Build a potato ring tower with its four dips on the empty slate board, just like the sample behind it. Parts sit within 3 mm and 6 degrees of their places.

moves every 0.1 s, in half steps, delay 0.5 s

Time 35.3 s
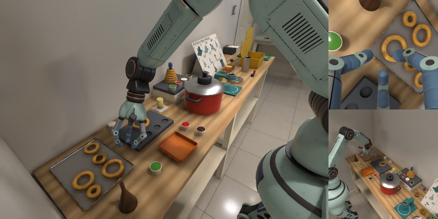C533 R463602356477591465408491537032t500475647i521512647m480512647e540487357

R504490426524474494500t500500501i498499500m501499500
R503494428522476496500t500498502i504502502m495503502
R503500435519480497500
R503512451511486497500
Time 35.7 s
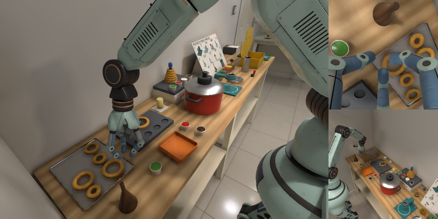C533 R464599340494598481401497513021t500480645i515509644m485509644e538485343

R501518465504494499500
R500514484
hold
hold
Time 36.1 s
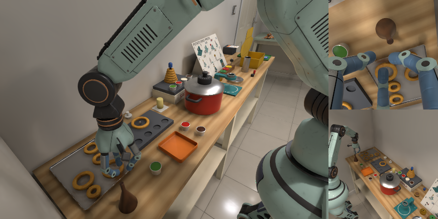C533 R465598325500600498400499495025t500478647i517510646m483510646e537485332

R500500500
R500504500
R499518502
R497532503
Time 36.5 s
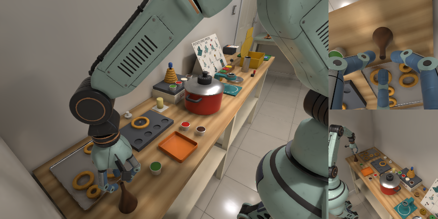C533 R465600321500600500400500492028t500478647i519511646m481511646e536486329

R497538503
R499536502
R500530500
R500522500
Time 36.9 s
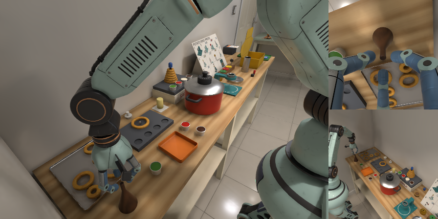C533 R465602321500600500400500492028t500478647i519511646m481511646e535487329

R500512500
hold
hold
R500500500t500506499i496498500m504498500
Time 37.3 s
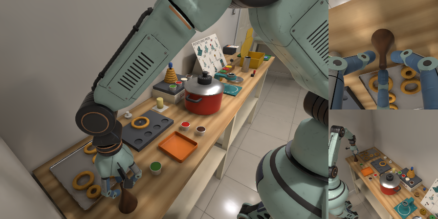C533 R465609321500600500400500492028t500478647i519511646m481511646e532490329

Rt500506499
Rt500505500i496498500
Rt500504500i496498500m504498500
Rt500504500i496498500m504498500
Rt500504500i496497500m504498500
